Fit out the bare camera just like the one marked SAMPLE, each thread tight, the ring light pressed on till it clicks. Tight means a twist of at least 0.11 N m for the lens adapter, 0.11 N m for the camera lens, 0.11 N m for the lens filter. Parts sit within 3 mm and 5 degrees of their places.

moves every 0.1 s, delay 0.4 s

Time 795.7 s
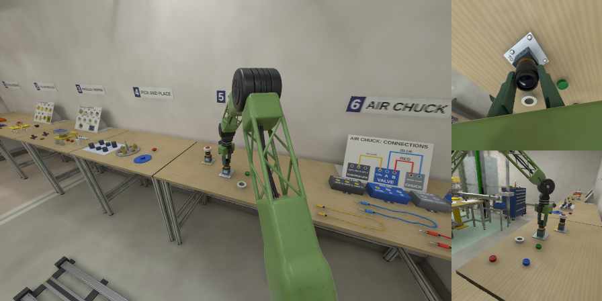C527 R500642468500600500578500563039e521514374

R500499500500540500500
R500500500500541500500
R501500501500542500500
R500500501500537500500
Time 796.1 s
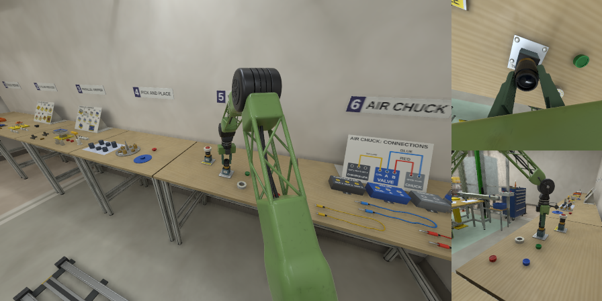C527 R500642467500600500600500508040e521514374

R500500500500522500500
hold
hold
R500500500500501500513
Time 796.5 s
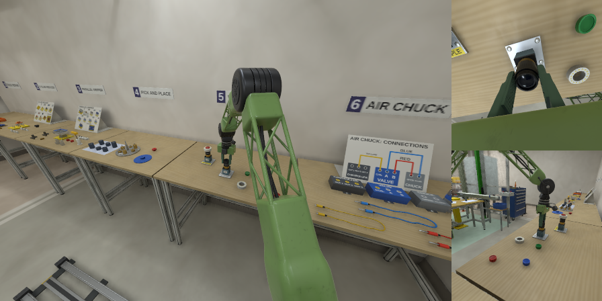C527 R500641468500600500588500453040e521514374

hold
hold
hold
hold
hold
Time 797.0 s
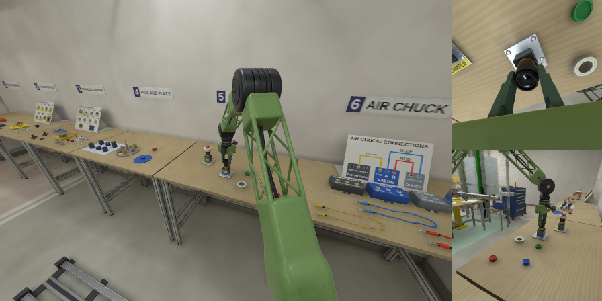C527 R500641468500600500585500447039e521514374

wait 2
R500491500500496500500
R500479500500491500497
R501461499500486500500
R504452497500482500500
